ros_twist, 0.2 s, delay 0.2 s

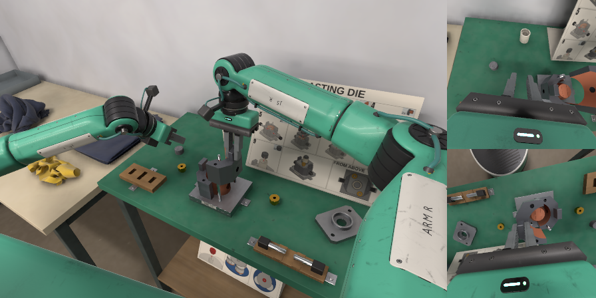R 608 -2 175, -13 4 -99, 21 98 1, 14. L 668 195 148, 64 -23 -73, -34 -94 0, 23. Base. Camera 89 -202 622, 73 32 -61, 34 -94 -9

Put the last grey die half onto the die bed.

right_twist: {linear: {x: -0.001, y: -0.001, z: -0.024}, angular: {x: 0.00, y: -0.01, z: -0.02}}
right_gripper: {position: 0.000}
left_twist: {linear: {x: 0.000, y: 0.000, z: 0.000}, angular: {x: 0.00, y: 0.00, z: 0.00}}
left_gripper: {position: 0.023}
cmd_vel: {linear: {x: 0.000, y: 0.000}, angular: {z: 0.00}}
